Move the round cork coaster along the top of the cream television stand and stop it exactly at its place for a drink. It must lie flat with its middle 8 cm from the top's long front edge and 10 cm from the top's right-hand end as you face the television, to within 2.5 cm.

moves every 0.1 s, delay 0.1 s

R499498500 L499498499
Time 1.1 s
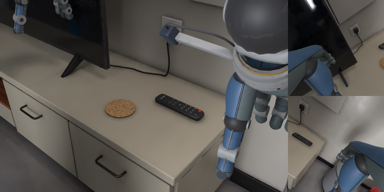C533 R551592359500600500564500577154t526483696i537667699m507668700r478668694e506424301 L421580487500600500436500423153t526517696i537333699m507332700r478331694e363417424

L500500494
L501503486499501499500
L503508473498502498500
L504513460497503496500
L506518450496503496500
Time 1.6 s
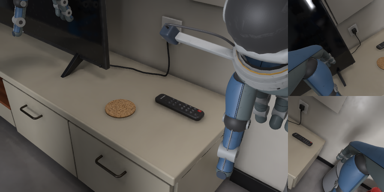C533 R551592359500600500564500577154t526483696i537667699m507668700r478668694e506424301 L422583479502600498434500425153t526517696i537333698m507332700r478331694e364417424

L508521446495503495500
L510523445495503496500
L511524446494504496500
L513525447494504496500
L514527449494504495500
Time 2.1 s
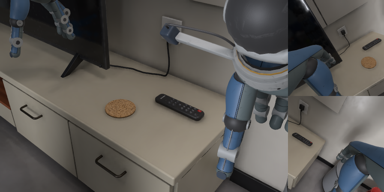C533 R551592359500600500564500577154t526483696i537667699m507668700r478668694e506424301 L427592459507599492431500428153t526517696i537333698m507332700r478331694e366422424

L517529451494504495500
L518531453495504495500
L521533456495504495500
L523535458495504495500
L525537462495503495500
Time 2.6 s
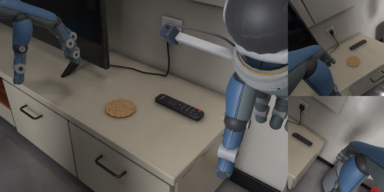C533 R551592359500600500564500577154t526483696i537667699m507668700r478668694e506424302 L434603443512598487428499431153t526517696i537333698m507332700r478331694e370434425

L527540466495503495500
L529541471495503495500
L532543475495503494500
L530540482496503495500
L526534487497502495500
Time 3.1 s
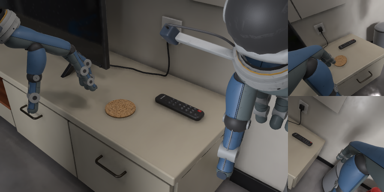C533 R551592359500600500564500577154t526483696i537667699m507668700r478668694e506424302 L446620431516596479425498434153t526517696i537333698m507332700r478331694e372454426

L518523494498501496500
hold
hold
hold
hold
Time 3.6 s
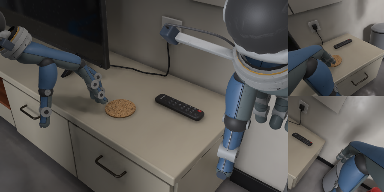C533 R551592359500600500564500577154t526483696i537667699m507668700r478668694e506424302 L451626429519595477424499435153t526517696i537333698m507332700r478331694e371462426

hold
hold
hold
L499497499
hold
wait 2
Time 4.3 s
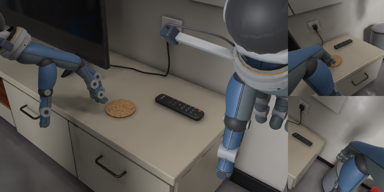C533 R551592359500600500564500577154t526483696i537667699m507668700r478668694e506424302 L451625429519595477424500435153t526517696i537333698m507332700r478331694e371462426

hold
Lt501500500i500499500
Lt532481504i501489496m500493499r500499500
Lt580435493i505465482m500477496r499486496
Lt592389463i507453471m500446481r497474490
Lt549365433i508449458m501446476r493452473
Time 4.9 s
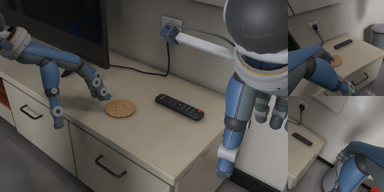C533 R551592359500600500564500577154t526483696i537667699m507668700r478668694e506424302 L451625429520595477424500435126t610453687i542300682m507302694r477316689e371462426

Lt490386433i505471473m501461478r494463477
L499498500500501500500t467433459i503486485m501478482r495471476
Lt471471484i501496495m500487487r498486486
Lt485491496i500499498r499491491
L499500499t493497499
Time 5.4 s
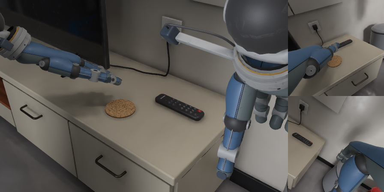C533 R551592359500600500564500577154t526483696i537667699m507668700r478668694e506424302 L451625429519595477424500435045t595336619i546276661m508255663r469269655e370462426

L501504497t501500500i500499498
L503509494t497498500i500499498
L505516490i500499498
L506522488i501493491
L505526489
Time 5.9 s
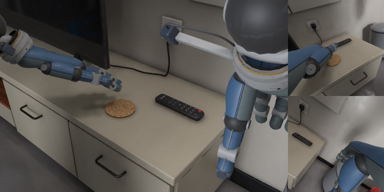C533 R551592359500600500564500577154t526483696i537667699m507668700r478668694e506424302 L452630427519595476423499436041t593335619i546280665m508255662r469268655e372466425

L504528491
L502529495
L500528497i501495493
L499525499501500499500
L500519499
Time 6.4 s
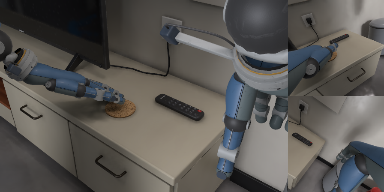C533 R551592359500600500564500577154t526483696i537667699m507668700r478668694e506424302 L453642425519595476423499436044t593335619i546276660m508255662r470268655e372478422

L503512495
L507507488r499499498
L513504480m499502502r499499498
L519502472m500503503r500501500
L524501465m500504505r500503503
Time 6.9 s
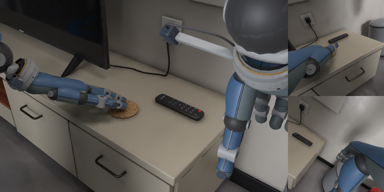C533 R551592359500600500564500577154t526483696i537667699m507668700r478668694e506424302 L457644422521595479424503435045t593335619i546276660m508253659r469267652e376482418

L528500458
L531500453m500505506r501503503
L533500451m500505506r501503504
L534501450m500505506r501503504
L534501450m500505506r501503504
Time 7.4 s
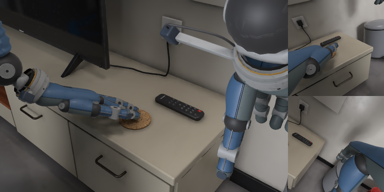C533 R551592359500600500564500577154t526483696i537667699m507668700r478668694e506424302 L470644405522595480424503435044t593335619i546276660m507254661r469269655e387482406

L534501449r501502503e522511466
L533501449e515513472
L530501453m501505505e509515479
L525501459r500502502e505514484
L520501467m501505506e502515489
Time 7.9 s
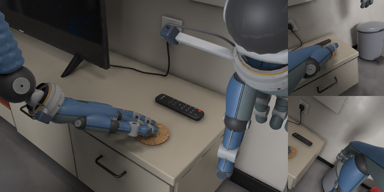C533 R551592359500600500564500577154t526483696i537667699m507668700r478668694e506424302 L482644389522596480424504435043t593335619i546276660m507255662r470270656e395484395

L514501475r500501501e500513493
L508501483e498511497
Lm501505505e498509499
Lr500501500
Lm501505505
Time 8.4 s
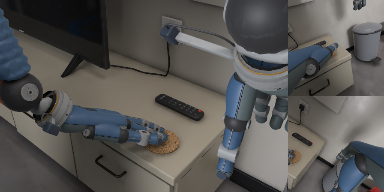C533 R551592359500600500564500577154t526483696i537667699m507668700r478668694e506424302 L486644385522596480424504435043t593335619i546276660m508255662r470270656e395487393

hold
L498501496r500502502
Lr500502503
L498500496
L498494497r500501502e497499506
L498486497m501504505r500499500e495492512
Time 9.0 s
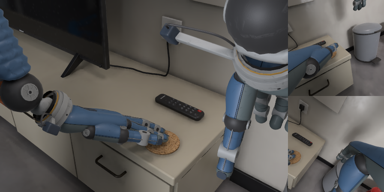C533 R551592359500600500564500577154t526483696i537667699m507668700r478668694e506424302 L486643384522595480424503435043t593335619i546276660m508257664r469270657e395486394

L497475497e497480514
L494465497r500499499e499469515
L488455496m499498498r500500499e501459516
L481450492m499496496e500453517
L472450489m499497496e497450518
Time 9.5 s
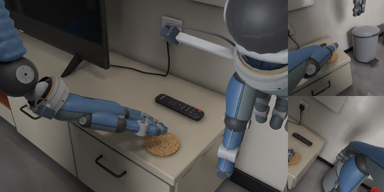C533 R551592359500600500564500577154t526483696i537667699m507668700r478668694e506424302 L482629382521595479424502435043t593335619i546276660m508256664r469269656e394474400

L464453486m500498498e496453516
L458458483e493457516
L455465482e490464517
L459473484
L466480487
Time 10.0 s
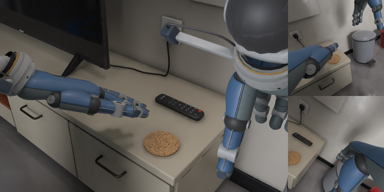C533 R551592359500600500564500577154t526483696i537667699m507668700r478668694e506424302 L468616377521595479424502435044t593335619i546276660m508255663r469269655e391458406

L478488491
hold
hold
hold
hold
